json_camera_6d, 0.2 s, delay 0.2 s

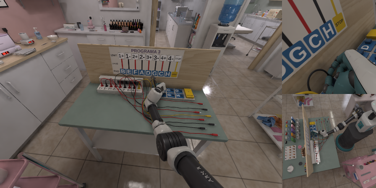R 117 -74 854, -32 -20 93, 93 -26 26, 0, tips 18 38 105, 19 52 107, 7 43 67, -10 40 59, -21 39 54. Base. Head -6 35. Camera 568, 1 -75 -67
{"arm": {"position": [0.117, -0.074, 0.854], "rotation": [-0.191, -0.945, -0.266, 0.929, -0.262, 0.262], "gripper": 0.000, "thumb": [0.018, 0.038, 0.105], "index": [0.019, 0.052, 0.107], "middle": [0.007, 0.043, 0.067], "ring": [-0.010, 0.040, 0.059], "little": [-0.021, 0.039, 0.054]}, "base": [0.000, 0.000, 0.000], "head": [-0.101, 0.603]}

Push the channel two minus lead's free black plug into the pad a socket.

{"arm": {"position": [0.116, -0.058, 0.866], "rotation": [-0.218, -0.940, -0.264, 0.928, -0.283, 0.242], "gripper": 0.000, "thumb": [0.019, 0.055, 0.095], "index": [0.023, 0.035, 0.096], "middle": [0.007, 0.044, 0.063], "ring": [-0.010, 0.041, 0.057], "little": [-0.021, 0.040, 0.052]}, "base": [0.000, 0.000, -0.001], "head": [-0.102, 0.603]}
